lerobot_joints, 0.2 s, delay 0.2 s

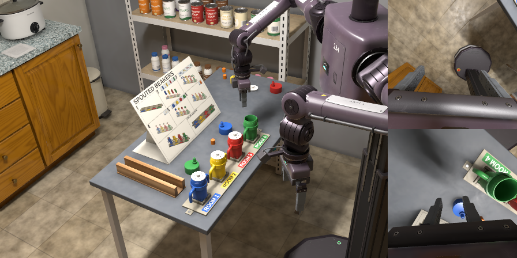R joints 75 91 -104 111 -63 -9 -71, 323 -437 130, 0 0 -100, 3 100 0, 40. L joints 143 75 -141 133 -83 10 142, 342 311 299, 0 0 -100, 0 -100 0, 110. Torso joints 891. Base. Camera 656 1202 1183, -6 -81 -58, -99 12 -8
{"right_j1.pos": 75.2, "right_j2.pos": 91.3, "right_j3.pos": -103.5, "right_j4.pos": 110.8, "right_j5.pos": -63.1, "right_j6.pos": -9.3, "right_j7.pos": -71.1, "right_grip.pos": 36, "left_j1.pos": 143.2, "left_j2.pos": 75.2, "left_j3.pos": -140.9, "left_j4.pos": 132.6, "left_j5.pos": -82.9, "left_j6.pos": 9.6, "left_j7.pos": 142.4, "left_grip.pos": 100, "t1.pos": 891.2, "forward.pos": 0.0, "left.pos": 0.0, "turn_left.pos": 0.0}

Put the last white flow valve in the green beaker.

{"right_j1.pos": 71.5, "right_j2.pos": 97.8, "right_j3.pos": -104.5, "right_j4.pos": 100.4, "right_j5.pos": -57.3, "right_j6.pos": -3.3, "right_j7.pos": -50.7, "right_grip.pos": 36, "left_j1.pos": 143.1, "left_j2.pos": 75.1, "left_j3.pos": -140.9, "left_j4.pos": 132.6, "left_j5.pos": -82.8, "left_j6.pos": 9.6, "left_j7.pos": 142.4, "left_grip.pos": 100, "t1.pos": 891.2, "forward.pos": -0.1, "left.pos": 0.0, "turn_left.pos": 0.0}
